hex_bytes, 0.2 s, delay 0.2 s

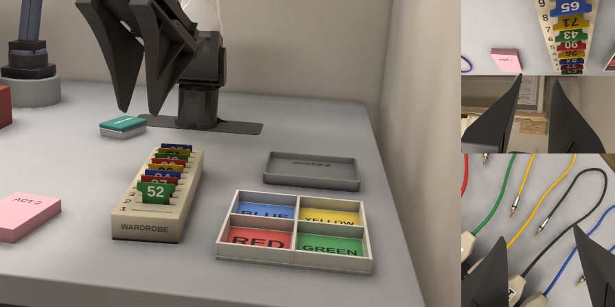R -690 130 739, 15 81 -56, -67 -34 -67, 75. L -86 141 610, -23 82 -53, 89 -4 -46, 35. Camera 984, 1 30 95, 100 -4 0

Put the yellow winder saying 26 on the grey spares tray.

8008008008008008000007EB866830847972A4ED2C
